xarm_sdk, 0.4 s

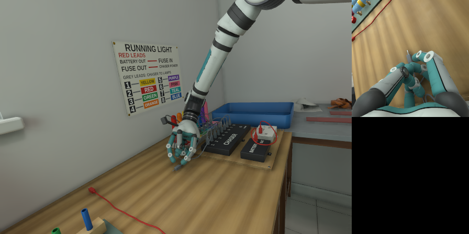R 645 67 25, -4 68 -73, 4 -73 -68, 23, tips 0 31 93, 19 -6 146, 10 -6 122, 8 -15 110, -20 -6 146. Base. Camera 308 489 319, 59 -77 -24, -80 -58 -13
arm.set_servo_cartesian([645.1, 67.0, 24.6, -137.3, -0.1, 3.4])
arm.set_gripper_position(126)
arm.move_thumb(0.0, 30.8, 92.6)
arm.move_index(19.2, -6.0, 146.4)
arm.move_middle(9.6, -6.1, 121.9)
arm.move_ring(7.5, -15.3, 109.8)
arm.move_little(-19.7, -5.9, 146.3)
base.move(0.0, 0.0, 0.0)

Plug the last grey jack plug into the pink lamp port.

arm.set_servo_cartesian([642.8, 72.1, 9.7, -136.9, 0.1, 4.4])
arm.set_gripper_position(128)
arm.move_thumb(0.0, 27.6, 100.0)
arm.move_index(19.2, -6.1, 146.4)
arm.move_middle(6.2, -9.1, 116.5)
arm.move_ring(13.2, -17.7, 98.6)
arm.move_little(-19.8, -5.9, 146.4)
base.move(0.0, -0.1, 0.0)
